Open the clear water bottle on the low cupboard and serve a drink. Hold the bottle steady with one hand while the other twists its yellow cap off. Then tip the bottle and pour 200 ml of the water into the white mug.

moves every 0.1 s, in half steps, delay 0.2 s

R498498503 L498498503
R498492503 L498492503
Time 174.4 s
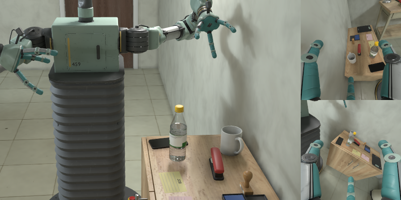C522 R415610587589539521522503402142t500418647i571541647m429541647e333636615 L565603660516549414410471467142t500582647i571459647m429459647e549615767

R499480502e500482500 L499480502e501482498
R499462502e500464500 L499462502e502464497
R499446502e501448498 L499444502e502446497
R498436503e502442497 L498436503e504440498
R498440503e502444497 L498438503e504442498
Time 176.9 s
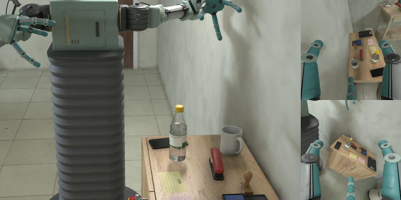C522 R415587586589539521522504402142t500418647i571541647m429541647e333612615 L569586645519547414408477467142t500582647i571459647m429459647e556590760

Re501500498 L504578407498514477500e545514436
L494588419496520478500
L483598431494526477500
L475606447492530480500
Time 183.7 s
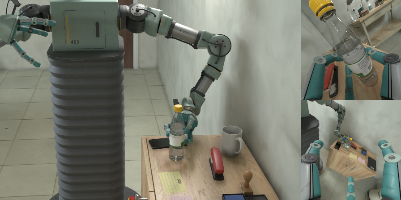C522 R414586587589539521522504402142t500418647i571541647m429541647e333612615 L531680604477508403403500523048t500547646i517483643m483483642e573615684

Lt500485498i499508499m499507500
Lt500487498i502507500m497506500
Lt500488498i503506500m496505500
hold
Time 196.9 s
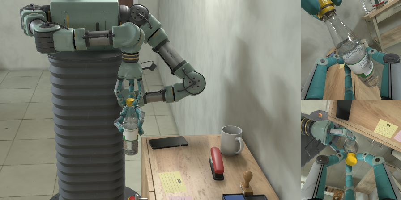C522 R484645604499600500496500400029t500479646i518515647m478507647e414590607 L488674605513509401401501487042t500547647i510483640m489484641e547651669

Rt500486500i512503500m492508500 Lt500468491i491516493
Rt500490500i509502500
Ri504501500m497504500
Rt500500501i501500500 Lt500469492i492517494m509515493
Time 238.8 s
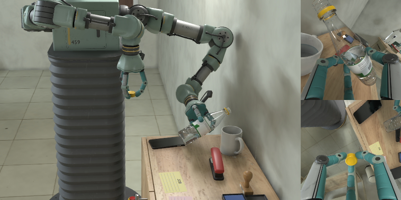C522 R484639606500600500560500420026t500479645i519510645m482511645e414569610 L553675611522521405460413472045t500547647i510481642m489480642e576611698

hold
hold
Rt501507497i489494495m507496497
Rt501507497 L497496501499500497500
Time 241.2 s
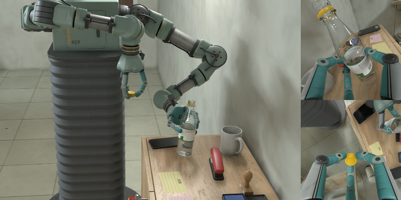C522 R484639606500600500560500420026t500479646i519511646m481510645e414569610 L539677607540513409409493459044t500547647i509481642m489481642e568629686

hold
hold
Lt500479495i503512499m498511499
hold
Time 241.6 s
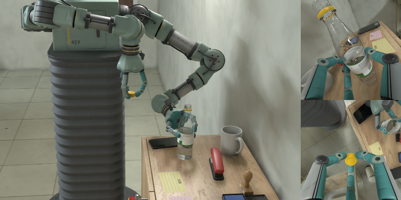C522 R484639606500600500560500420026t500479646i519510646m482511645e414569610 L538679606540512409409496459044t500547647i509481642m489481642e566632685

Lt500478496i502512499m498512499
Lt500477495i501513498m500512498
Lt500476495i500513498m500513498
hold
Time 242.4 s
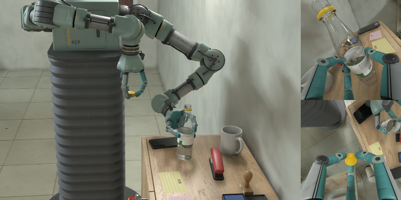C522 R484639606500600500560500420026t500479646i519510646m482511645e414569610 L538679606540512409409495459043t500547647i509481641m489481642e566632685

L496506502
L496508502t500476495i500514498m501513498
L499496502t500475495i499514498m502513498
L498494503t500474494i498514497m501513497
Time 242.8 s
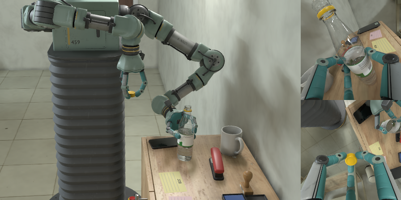C522 R484639606500600500560500420026t500479646i519510646m482511645e414569610 L538680606540512409409495459043t500547647i509482641m490482641e566632685

hold
hold
hold
hold
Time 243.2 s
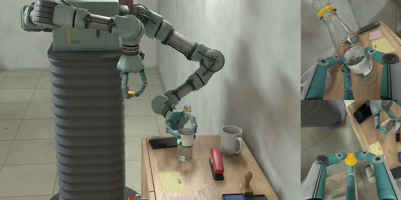C522 R484639606500600500560500420026t500479646i519510646m482511645e414569610 L538680606540512409409495459043t500547647i509482641m490482641e566632685

L499496502t500479495i497512497m503511497
Lt500479496i500510499m500510499
Rt501508497i489493495m507495497 Lt500493502i514502507m486501507
Lt500515503i537489510m464488510
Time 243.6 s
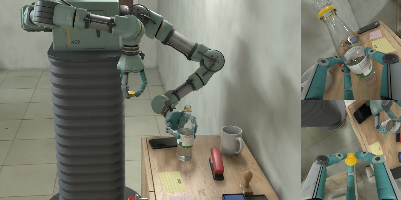C522 R484639606500600500560500420026t500479646i519510646m482511645e414569610 L538680606540512409409495459043t500547647i509482641m490482641e566632685

Lt500529500i553481506m448481506
Lt500531497i547480499m456482500
Li530487495m470487495
Lt500509498i515494496
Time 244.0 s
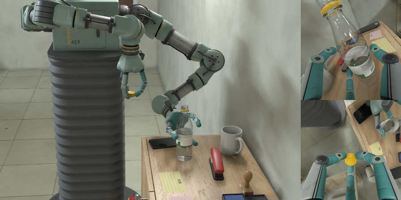C522 R484639606500600500560500420026t500479646i518511645m481510646e414569610 L539680606540512409409495459131t500577648i561463650m439463650e566632685

Lt500501500
Lt500501500
Lt500501500
hold
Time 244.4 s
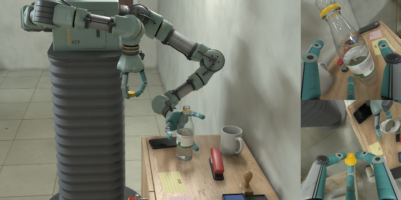C522 R484639606500600500560500420026t500479646i518511645m481510646e414569610 L539680606540512409409495459142t500581647i571459647m429459647e566632685

R501506503499502497500 L494496508
R506520502500504493500t501508497i490493495m509497497 L489496517
R513546502500508486500 L482494534
R523574501499514476500 L476492554
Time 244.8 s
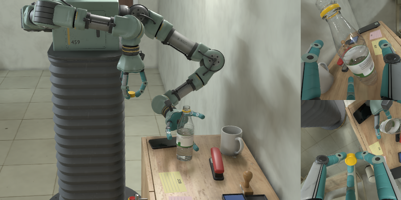C522 R484641606501600500559500420026t500479646i518511645m481510646e414570610 L538680607540512409409495459142t500582647i571459647m429459647e566632685

R532598499498518470500 L471488572499502497500
R538612501499520466500 L469486583498504496500
R540618500500520467500 L471484587498510496500
R543620500499518468500t501509496i489492494m510495495 L474482586495518497500
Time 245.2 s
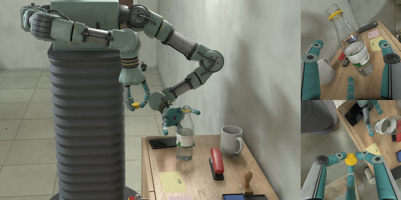C522 R491658605518598499550490414026t500479646i518511645m481511646e411584606 L533678619539512408408496461142t500582647i571459647m429459647e566634690

R546618499500516471500t501510495i487491493m512493494 L480480585493524496500
R546618499499514476500t501512494i486490492m514492492e511620519 L484480578492528494500
R546612499499512480500t501512495m514493493 L487482570493528493500
R545606497498510484500t501511495 L489484560494528494500
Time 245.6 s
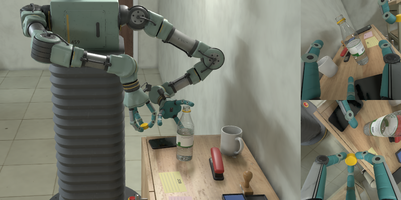C522 R498676605532595497540484410026t500480645i519510645m482510645e411603607 L530676632528508404404497472142t500582647i571459647m429459647e569630697

R541590496498506489500t501511495 L491486549496524495500
R535574497 L493488539495522497500
R524554499 L496492528497516498500
R517536499t501509496i487492494m510494496 L497494519497510498500
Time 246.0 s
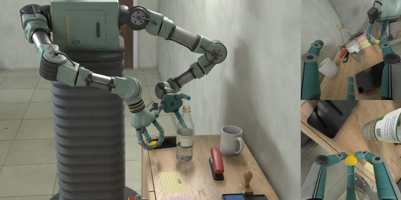C522 R506693604538592495535481408026t500479645i519510645m482511645e416618613 L528674640514505401401500486142t500582647i571459647m429459647e572624701

R509520501t501507497i490494495m507496497
Rt501507497 L498496506498502499500
Rt501508497
Rt501508497
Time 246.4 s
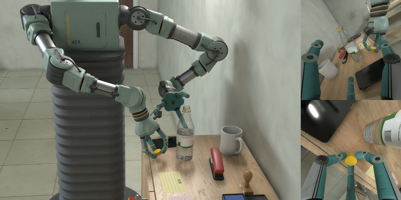C522 R509698604539592495535480408026t500479645i519510645m482511645e419621616 L528673643509503400400500491142t500582647i571459647m429459647e572622702

hold
hold
hold
R499500502
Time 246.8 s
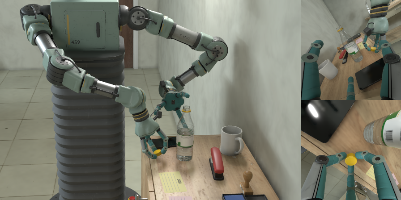C522 R509698603539592495535480408026t500479646i519510645m482511645e419621616 L528673643509503400400500491142t500582647i571459647m429459647e572622702

R499502502
R498506503
R496506502
R496506502
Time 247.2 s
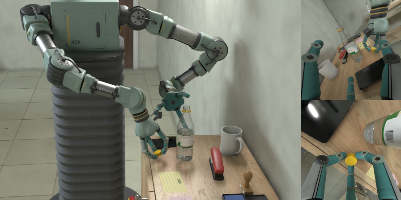C522 R509699603539592495535480408026t500479646i519510645m482511645e420622616 L528673643509503400400500491142t500582647i571459647m429459647e572622702

R497506501
R497506501
R498496503t501509496i488493494m510494495
Rt501509496i487493494m511493495
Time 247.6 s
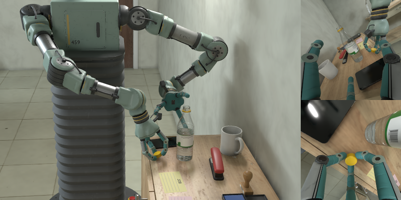C522 R509700604539592495535480408026t500479645i519510645m482511645e420623617 L528673643509503400400500491142t500582647i571459647m429459647e572622702

Rt501509496
R497496501t501509496i488492494
Rt501509496m511494495
hold
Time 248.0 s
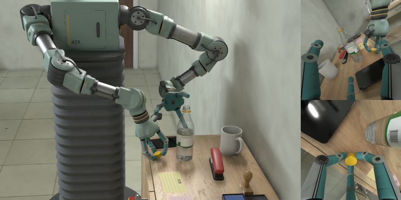C522 R509700604539592495535480408026t500479645i518511645m481510645e420623617 L528673643509503400400500491142t500582647i571459647m429459647e572622702

Rt501508497i490493495m509496496
Rt500503499i496497499m503498499
Rt500499500i501500500m499500500
Rt500498500i502501500m498501500
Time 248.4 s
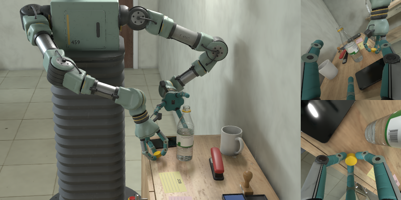C522 R509700603539592495535480408027t500479646i519511646m481510646e420622616 L528673643509503400400500491142t500582647i571459647m429459647e572622702

Rt500497500i502502500m497501500
Rt500496500i503502500m497502500
Rt500492500i506503500m494504500
Rt500490501m495504501
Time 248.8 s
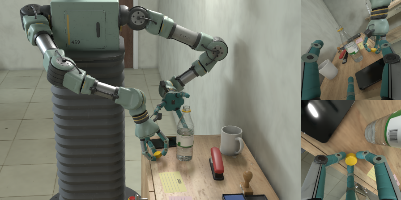C522 R509700603539592495535480408032t500476645i521513646m479511646e420622616 L528673643509503400400500491142t500582647i571459647m429459647e572622702

Rt500490501m495504501
Rt500492502i502501501m496503501
R498500503t500493502m496502501
Rm497502501
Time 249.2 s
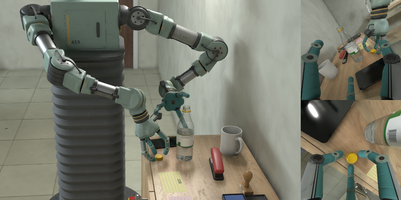C522 R509700603539592495535480408046t500469646i527515646m473516646e420622616 L528673643509503400400500491142t500582647i571459647m429459647e572622702

hold
hold
R495490504t500493502i502501500m496502501
R489474505501500498500t500489502i505503500m492504501
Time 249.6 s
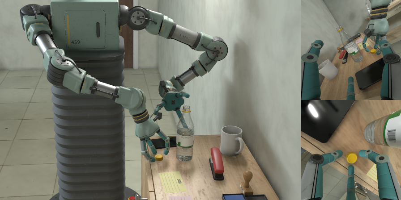C522 R509699603539592495535480408047t500468646i527516647m473516647e420622616 L528673643509503400400500491142t500582647i571459647m429459647e572622702

R474448507499500494500t500488501i505503500m493503500
R458422508498500489500t500497500m497501500
R436410513498500482500t500500499i505503500m497502499
R419410518498500474500
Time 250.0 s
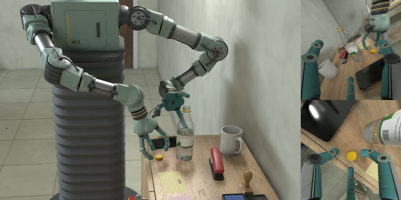C522 R506693604541591494534479408063t500457648i532518647m466519647e414618612 L528673643509503400400500491142t500582647i571459647m429459647e572622702

R406418519498500467500t500501499
R402426521495500463500e346512475
R412438521496500466500
R425450520497500472500
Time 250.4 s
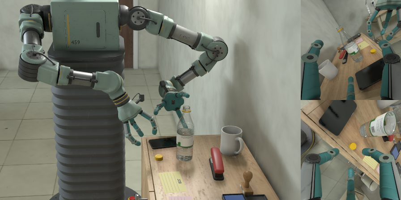C522 R490677607558581492529471409066t500459646i535520647m464521646e391615604 L528673643509503400400500491142t500582647i571459647m429459647e572622702

R447464515497500479500
R465476510498498484500
R481488507
hold
